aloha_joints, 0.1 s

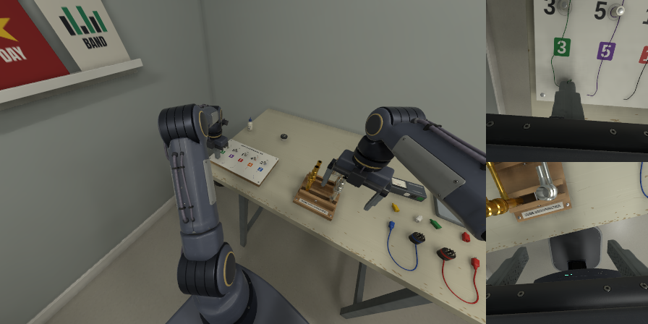R joints -42 37 -2 69 -14 88 42, 444 43 1054, 0 0 -100, 0 -100 0, 110. L joints 35 27 -11 73 -10 67 -32, 402 577 896, -1 0 -100, 17 -99 0, 0. Torso joints 437. Camera 32 58 1455, 53 49 -69, 68 -73 0
[0.605, 0.468, -0.194, 1.268, -0.180, 1.174, -0.552, 0.00, -0.725, 0.640, -0.028, 1.196, -0.249, 1.537, 0.738, 1.00, 0.437]

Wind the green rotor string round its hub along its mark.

[0.630, 0.644, -0.182, 0.957, -0.150, 1.307, -0.574, 0.03, -0.725, 0.639, -0.028, 1.197, -0.249, 1.537, 0.738, 1.00, 0.437]
